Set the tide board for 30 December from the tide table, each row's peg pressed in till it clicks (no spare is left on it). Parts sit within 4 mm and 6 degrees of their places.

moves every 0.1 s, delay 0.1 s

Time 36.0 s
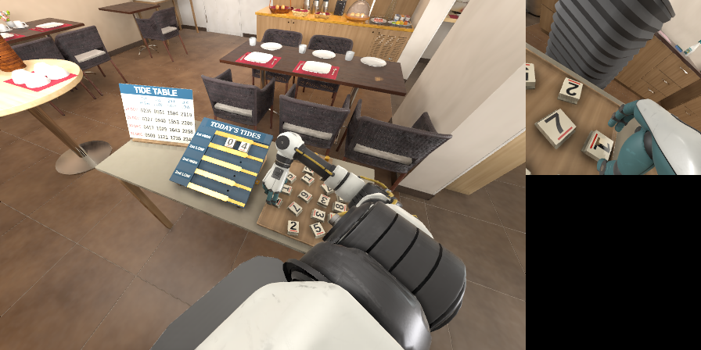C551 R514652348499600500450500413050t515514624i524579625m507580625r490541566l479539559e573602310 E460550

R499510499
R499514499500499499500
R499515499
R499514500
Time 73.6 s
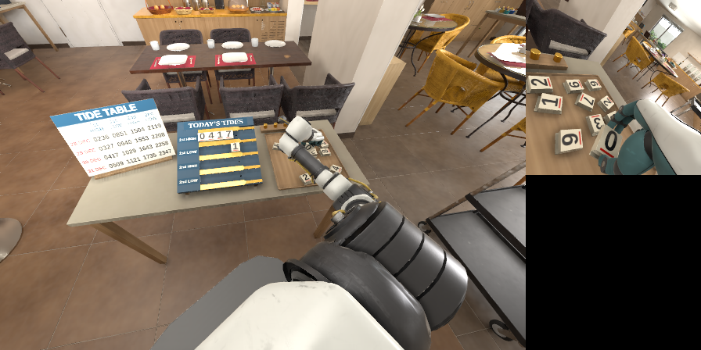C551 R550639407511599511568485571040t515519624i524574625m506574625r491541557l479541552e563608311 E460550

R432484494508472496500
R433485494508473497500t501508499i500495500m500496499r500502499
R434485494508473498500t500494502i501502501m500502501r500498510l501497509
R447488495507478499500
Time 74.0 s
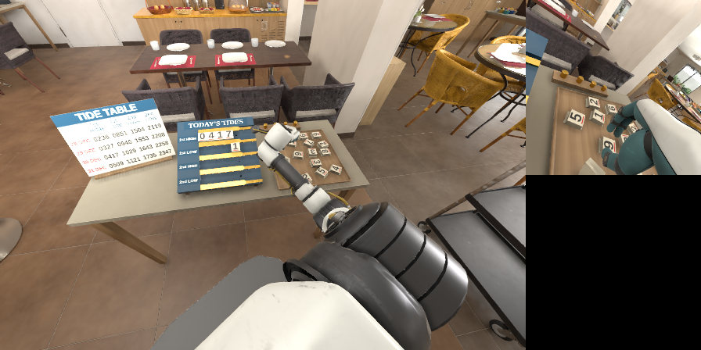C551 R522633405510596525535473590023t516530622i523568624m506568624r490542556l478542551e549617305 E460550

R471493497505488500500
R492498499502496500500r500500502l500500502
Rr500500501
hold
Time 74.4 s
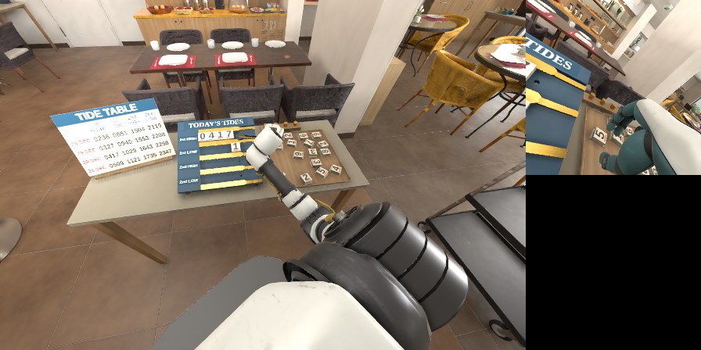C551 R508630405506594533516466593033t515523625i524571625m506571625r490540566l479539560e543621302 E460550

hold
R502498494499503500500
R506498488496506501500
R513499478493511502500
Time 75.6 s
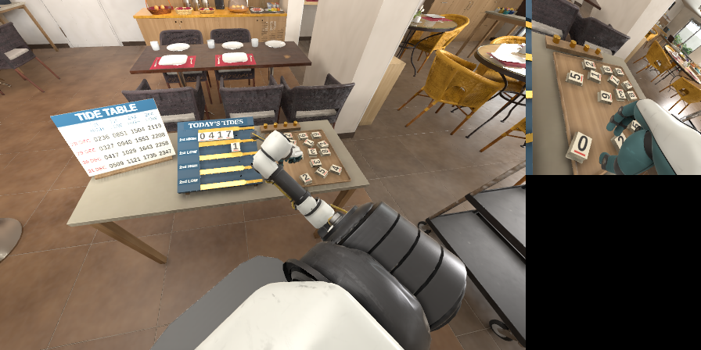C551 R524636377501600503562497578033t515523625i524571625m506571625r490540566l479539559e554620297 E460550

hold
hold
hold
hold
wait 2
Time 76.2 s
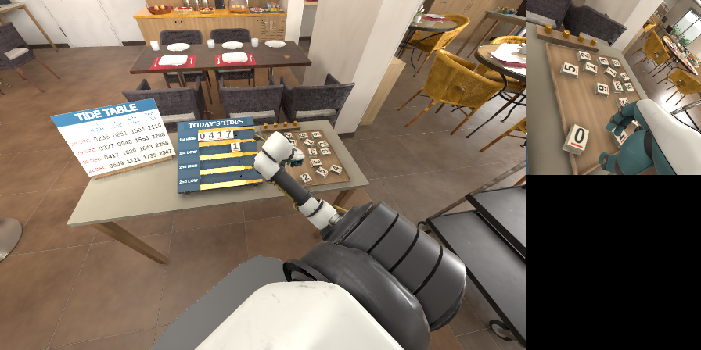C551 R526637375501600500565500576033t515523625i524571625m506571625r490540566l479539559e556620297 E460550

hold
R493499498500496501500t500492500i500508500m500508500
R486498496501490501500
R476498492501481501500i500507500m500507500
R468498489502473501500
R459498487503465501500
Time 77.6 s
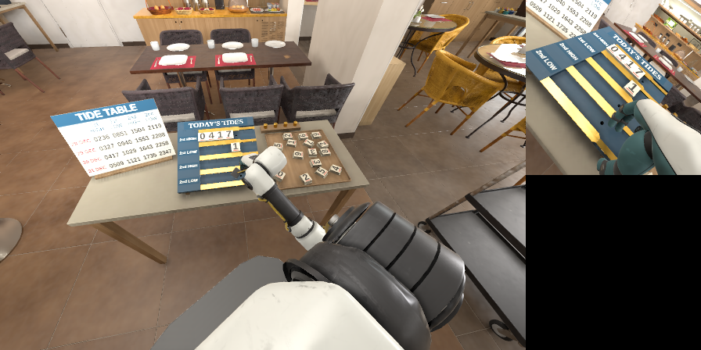C551 R484639362490599503449492585050t515514625i524579625m506579625r490540566l479539559e546627284 E460550

R461506488500467505500
R471504491500475504500
R482502494500484503500
R491500497500492502500
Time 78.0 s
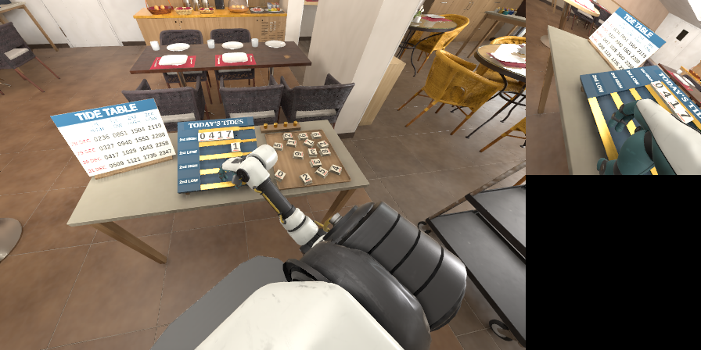C551 R468642358484599498416488554050t515514625i524579625m506579625r490540566l479539559e541627288 E460550

hold
hold
hold
B500498500
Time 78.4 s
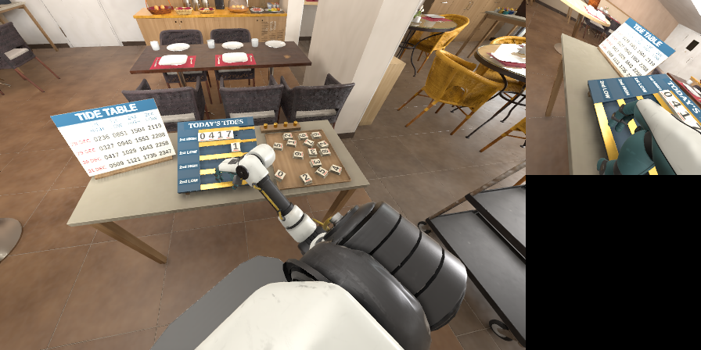C551 R466642357482598497413486547050t515514625i524579625m506579625r490540566l479539559e540627289 E460550

B498494500
R500499499 B496487500
B494480500
B493473500
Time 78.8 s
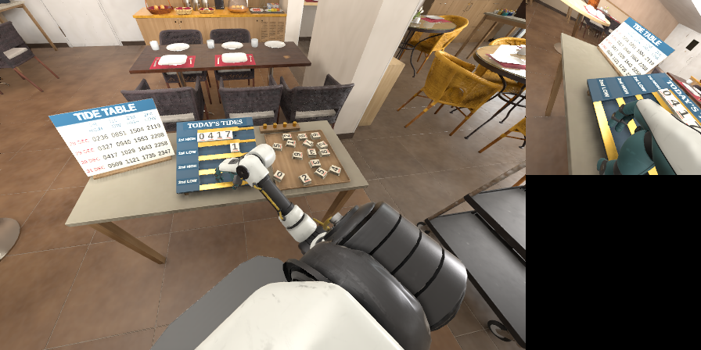C551 R466642357482598497413486548050t515514625i524579625m506579625r490540566l479539559e542627290 E460550

B492468500
B490464500
B489461500
B488458500
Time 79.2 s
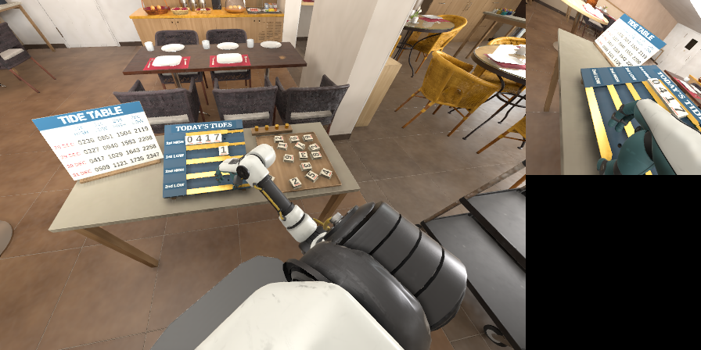C551 R466642357482598496413486548050t515514625i524579625m506579625r490540566l479539559e541627289 E460550

B488456500
B488456500
B488456500
B489458500
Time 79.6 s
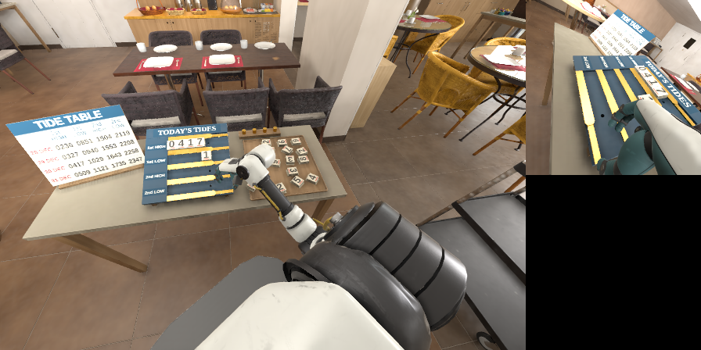C551 R466642357482598496413486548050t515514625i524579625m506579625r490540566l479539559e540627289 E460550

B490463499
B491466499
B492471500
B493476500
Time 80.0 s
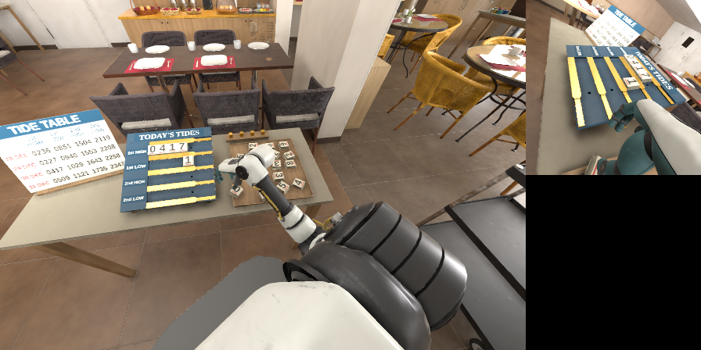C551 R465642357482598496413486548050t515514625i524579625m506579625r490540566l479539559e539627289 E460550

B495483500
B498490500
hold
hold
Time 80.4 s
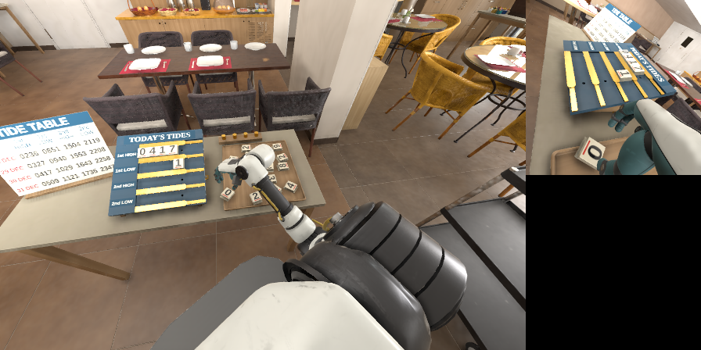C551 R465642357482598496413486548050t515514625i524579625m506579625r490540566l479539559e538627289 E460550

hold
hold
hold
R501503499
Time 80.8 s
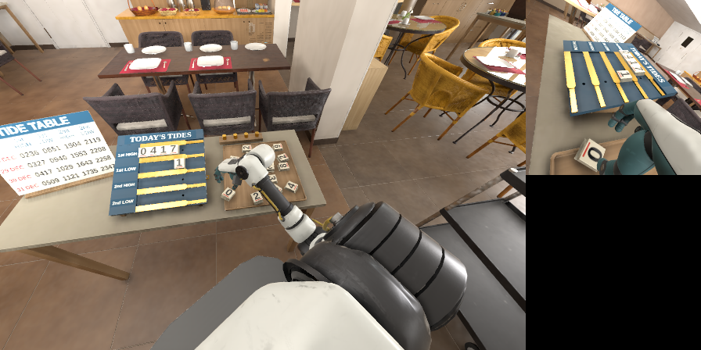C551 R466642357482598497413486548050t515514625i524579625m506579625r490540566l479539559e540627289 E460550

R500507499
R499514498
R499520498
R499524498499500500500
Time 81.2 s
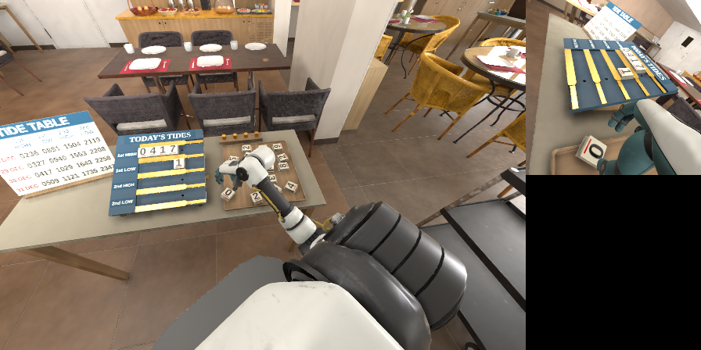C551 R466645357482598496413486548050t515514625i524579625m506579625r490540566l479539559e540627288 E460550

R498523499
R497521498
R497518498
R497512498
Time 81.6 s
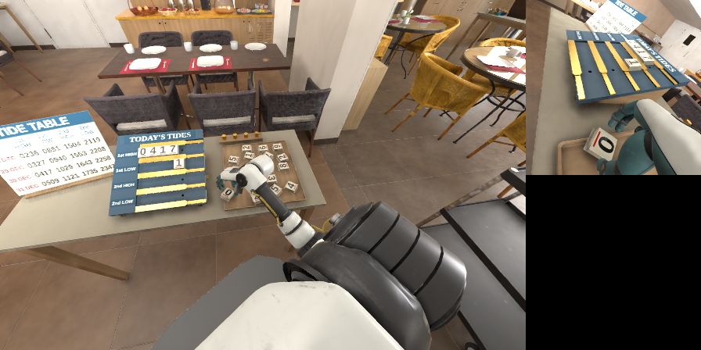C551 R465655356482598495413487548050t515514625i524579625m506579625r490540566l479539559e539628285 E460550

R498507499
hold
hold
hold
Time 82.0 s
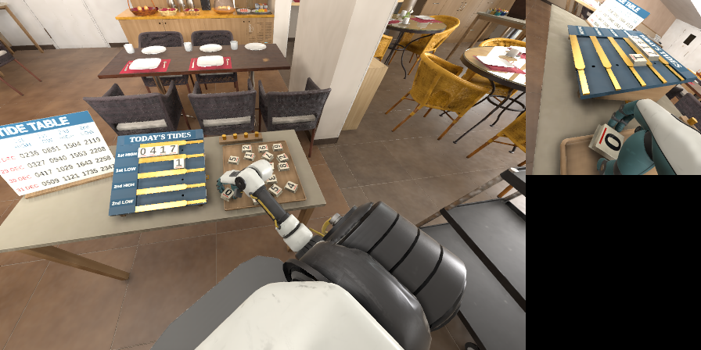C551 R464659356482598495413486548050t515514625i524579625m506579625r490540566l479539559e538629283 E460550

R500499498t500505500i500495500m500495500
hold
Rt500505500i500495500m500495500
R500498499t500505500i500495500m500495500
Rt500504500i500495500m500495500
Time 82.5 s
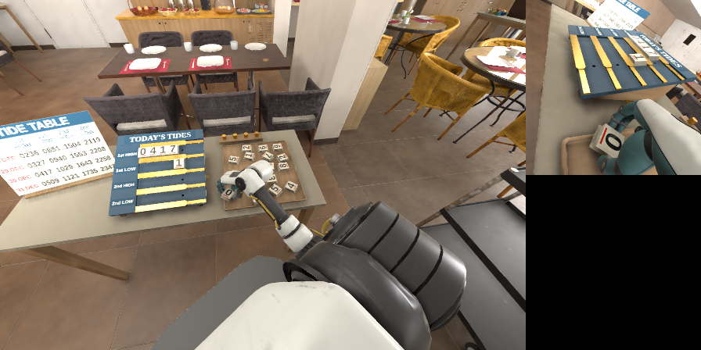C551 R465659356482598496413486548041t515519625i524574625m506575625r490540566l479539559e538629283 E460550

Rt500500499i500499500m500499500
Rt500509498i499497499m500497499r500501499l500500499
Rt501518496i499494499m500494498r500500497l501500497
R500495500t502524494i499490498m500490497
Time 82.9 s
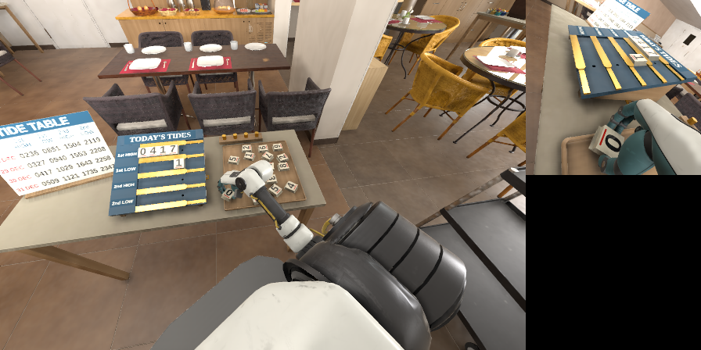C551 R465659356482598495413486548038t515520624i524572625m506572625r490540566l479539559e538629283 E460550

R501489500t502522495r500500497
R502481501t502522494i499488497m499488496r500500497l501500497
R502475502501499500500r500500497
R496469505503496498500r500500497
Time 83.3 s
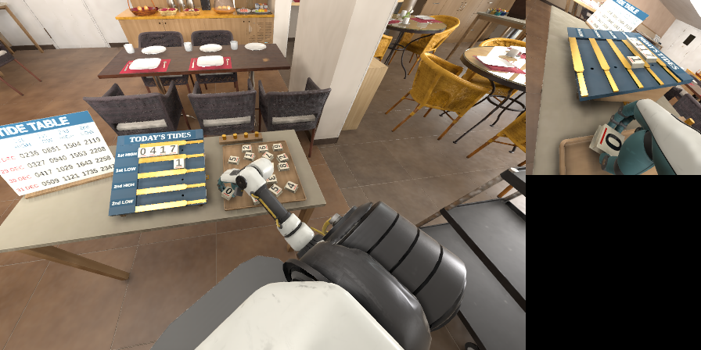C551 R465656356482598496413486548035t515522624i524572625m506572625r490540563l479539556e539628284 E460550

R488467510506492496500r500500497l500500498
R474466517511487493500
R462467523516482490500
R450469526520477489500r500501498l500501499
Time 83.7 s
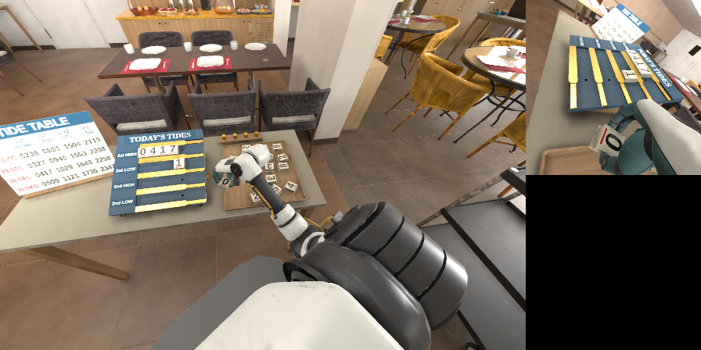C551 R461644361487599503408487537034t515522624i524572625m506572625r490540559l479539553e531627291 E460550

R445472527522474490500
R448477525522475492500
R455482521521478494500r500501499l500501499
R467488515517483497500
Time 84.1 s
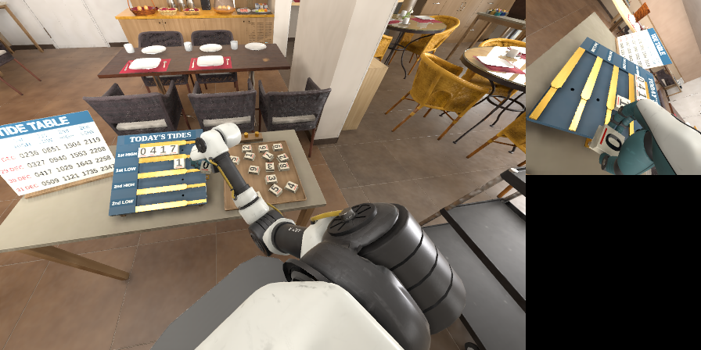C551 R441633373496596528400495502034t515522624i524572625m506572625r490540558l479540552e503618299 E460550

R479493509511489499500
R490496504506494499500r499501499l500501499
R496497501502498500500
hold
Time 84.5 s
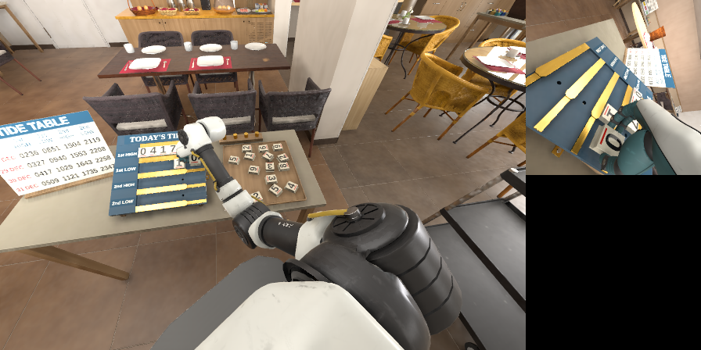C551 R431630379493590543401500484034t515522624i524572625m506572625r490541557l478541551e495613301 E460550

Rr500502499
hold
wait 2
R501498498
hold
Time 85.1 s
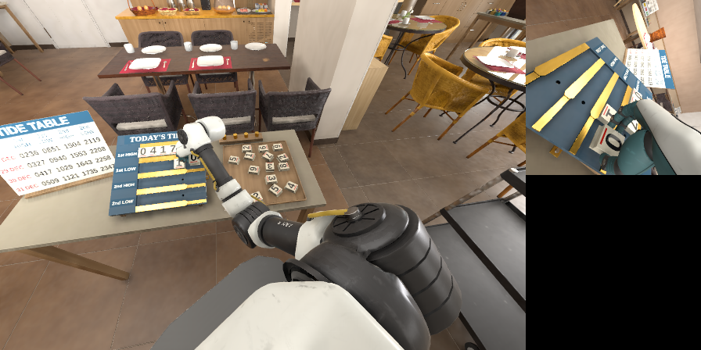C551 R431630379493590543401500484034t515522624i524572625m506572625r490543556l478542551e494613301 E460550

hold
hold
R499504501
R499509503500501500500
R499513505499501499500
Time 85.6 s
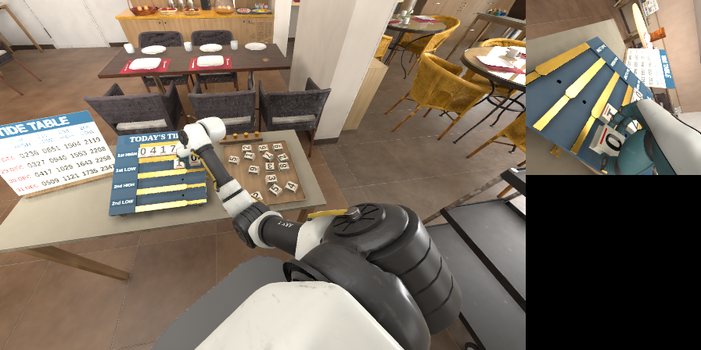C551 R431631379493590543401500484034t515522624i524572625m506572625r490543556l478542551e495613301 E460550

R498514505
R498512504500500500500
R499509502
R500505500
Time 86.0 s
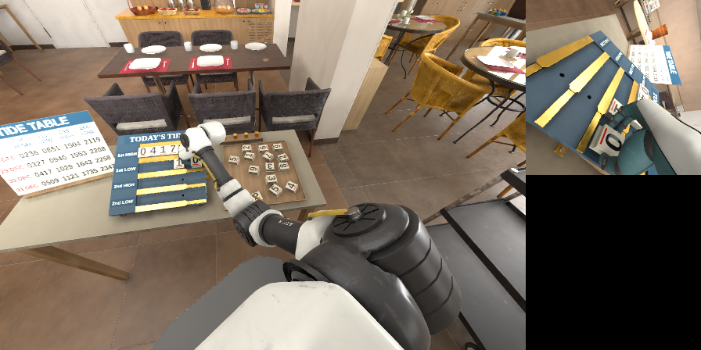C551 R431637381494591542401500485034t515522624i524572625m506572625r490543556l478542551e495613302 E460550

R499502498
R499501497498500500500
R499502497496500499500
R498502500493500498500
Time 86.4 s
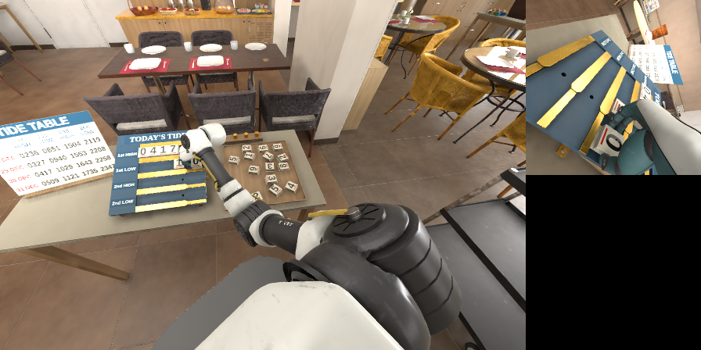C551 R430638381493591541401500485034t515522624i524571625m506572625r490543556l478542551e495613302 E460550

R496503501491500498500
R492502500493500499500
R487502498
R481502497
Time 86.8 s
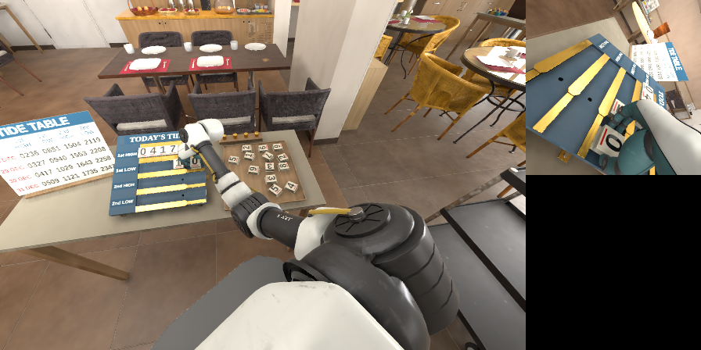C551 R428639382495595532401500485034t515521624i524571625m506571625r490543556l478542551e493609307 E460550

R477502496
R472501495501500500500
R471500494
R474499494
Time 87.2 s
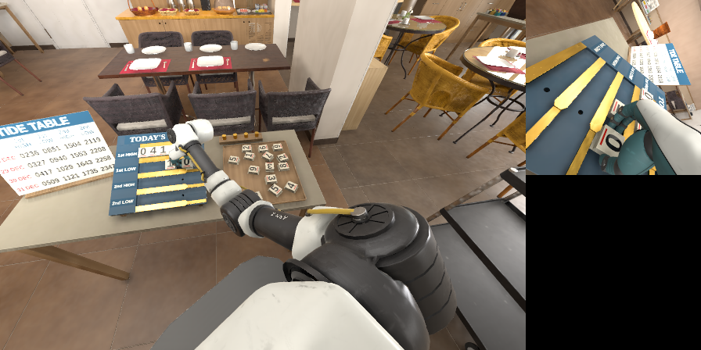C551 R419639380495595532401500485034t515521624i524571625m506571625r490543556l478542551e487605306 E460550

R482499496
hold
R497499498
hold
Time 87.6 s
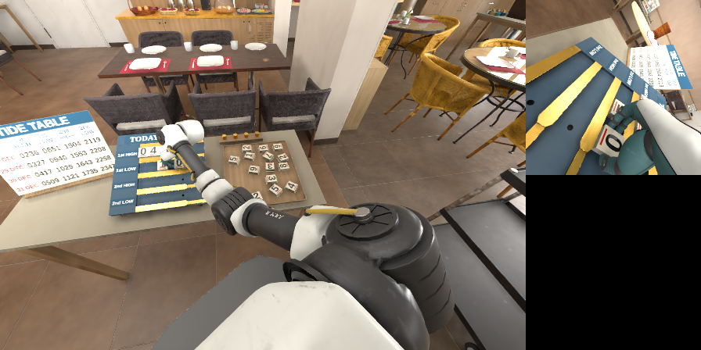C551 R413639379495594532401500485034t515521624i524571625m506571625r490543556l478542551e483602306 E460550

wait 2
R500499499t500512498i499495499m500495499
R501499499t500501500i500499500m500499500
R501496498t500498500i500502500m500502500
R502491496t500496500i500504500m500504500
R502483493t500494500i500507500m500507500r500499502l500499501
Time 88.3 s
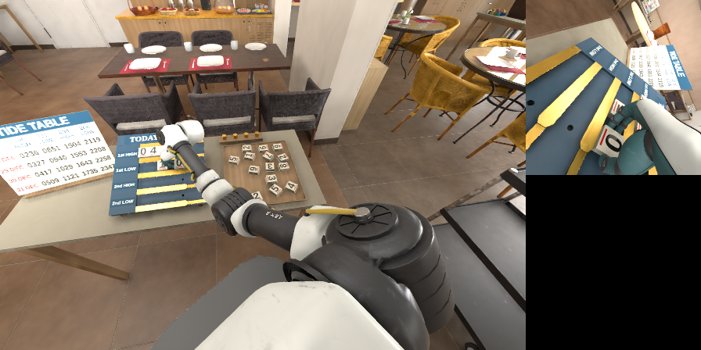C551 R413639379495594532401500485037t515519624i524572625m506572625r490543556l478542551e483602305 E460550

R505478490i500507500m500506500r500496504l501498505
R515479488498499500500t500497500i500504500r500499505l500499504
R528484486496498499500r500499503l501498504
R543493486495497499500r500501504l501499504
